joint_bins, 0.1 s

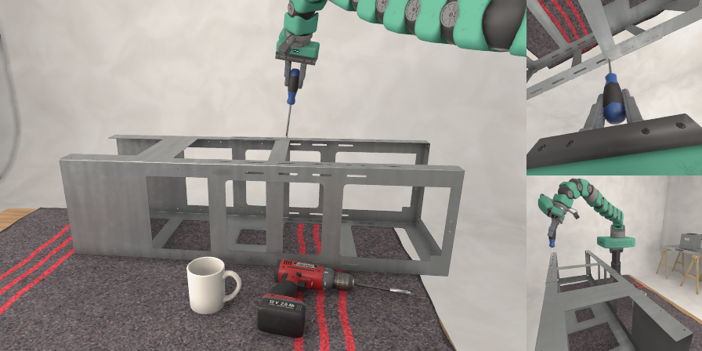R joints 26 28 12 -4 -13 30 45, 574 -630 1168, 10 -40 -91, 98 -11 16, 29. Torso joints 478. Camera 520 536 1257, 12 -95 -30, -99 -12 0

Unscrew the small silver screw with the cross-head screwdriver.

127 125 130 132 130 124 105 43 128
